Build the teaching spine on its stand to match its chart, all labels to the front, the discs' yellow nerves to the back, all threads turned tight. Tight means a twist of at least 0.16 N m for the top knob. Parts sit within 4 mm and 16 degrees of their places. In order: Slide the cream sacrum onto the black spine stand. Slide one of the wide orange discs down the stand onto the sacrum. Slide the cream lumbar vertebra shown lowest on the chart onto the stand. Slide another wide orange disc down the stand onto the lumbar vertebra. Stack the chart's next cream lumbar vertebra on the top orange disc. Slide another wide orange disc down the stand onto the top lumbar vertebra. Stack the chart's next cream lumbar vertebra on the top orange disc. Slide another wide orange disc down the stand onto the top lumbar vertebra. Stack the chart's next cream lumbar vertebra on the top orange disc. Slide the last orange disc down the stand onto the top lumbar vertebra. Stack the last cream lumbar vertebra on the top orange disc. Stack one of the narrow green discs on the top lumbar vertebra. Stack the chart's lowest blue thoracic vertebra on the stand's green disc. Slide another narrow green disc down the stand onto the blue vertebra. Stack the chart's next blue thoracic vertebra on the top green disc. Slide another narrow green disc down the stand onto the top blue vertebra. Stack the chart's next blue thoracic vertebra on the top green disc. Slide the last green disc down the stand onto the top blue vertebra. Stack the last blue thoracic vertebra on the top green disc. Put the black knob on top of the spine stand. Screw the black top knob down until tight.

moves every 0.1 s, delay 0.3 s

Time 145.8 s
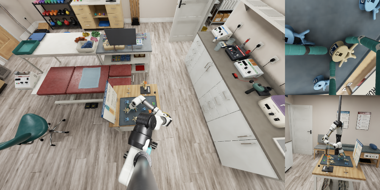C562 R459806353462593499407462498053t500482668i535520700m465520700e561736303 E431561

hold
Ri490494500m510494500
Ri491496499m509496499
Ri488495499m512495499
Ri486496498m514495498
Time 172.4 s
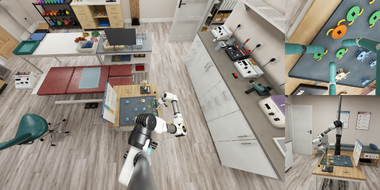C562 R545797365463593497410463477041t500475668i528516695m479512667e583720278 E431561

Ri501501501
Ri501500501
Ri502500501
Ri502501501
hold
Ri502501501
hold
Ri502501501
hold
Ri502501501
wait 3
R499506499
R498514499
R498520499
R498520499
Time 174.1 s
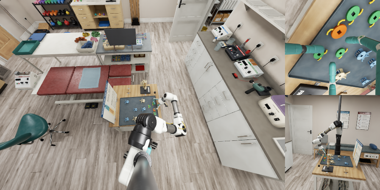C562 R545797365463593497410463477046t500475668i535520699m479512667e583720278 E431561

R499513499
R499507499
hold
hold
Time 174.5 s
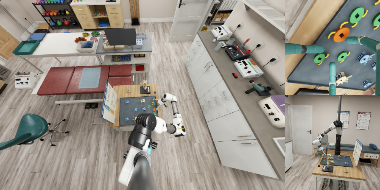C562 R545802365463593497410463477046t500475668i535520699m479512667e581721278 E431561

hold
hold
R499500499
R499502499
R499504499
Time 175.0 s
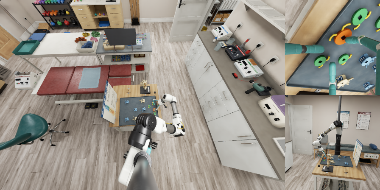C562 R545804365463593497410463477046t500475668i535520699m479512667e581722278 E431561

R499504500
R499505500
R499499499i500500501
R498498499i500498501
Ri500499501
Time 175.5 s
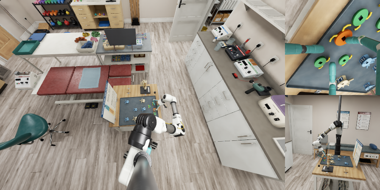C562 R545805365463593497410463477047t500475668i535520699m479512667e581722278 E431561

hold
hold
hold
hold
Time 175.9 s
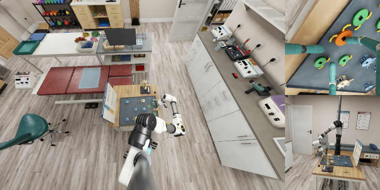C562 R545805365463593497410463477046t500475668i535520699m479512667e581722279 E431561

R499501500
R499502500
R499504500
R499506500
R498499499
R498498499
hold
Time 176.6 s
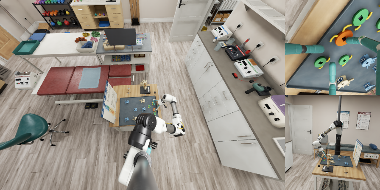C562 R545805365463593497410463477047t500475668i534522699m479512667e581722279 E431561

hold
hold
hold
R499500500
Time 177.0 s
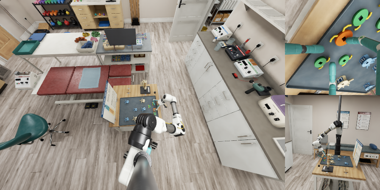C562 R545805365463593497410463477047t500475668i534521699m479512667e581722279 E431561

R499502500
R499503500
R498505500
R498499500i500499500
hold
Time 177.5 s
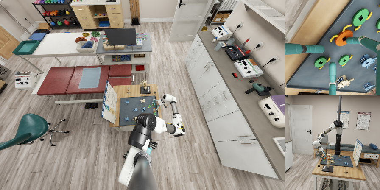C562 R545805365463593497410463477047t500475668i534522699m479512667e581722279 E431561

R498498499
hold
hold
hold
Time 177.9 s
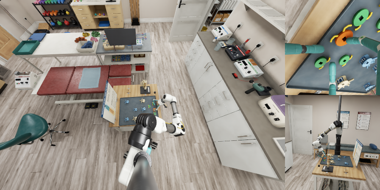C562 R545805365463593497410463477047t500475668i535522699m479512667e581722279 E431561

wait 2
R498500500
hold
R498501500
R495501500
R491500501
R487500502
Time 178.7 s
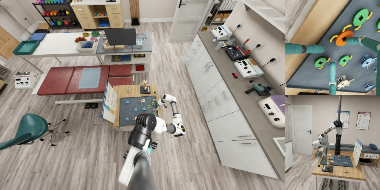C562 R545805365463593497410463477047t500475668i534522699m479512667e581722279 E431561

R485500502
R485500502
R485500502
R485500502
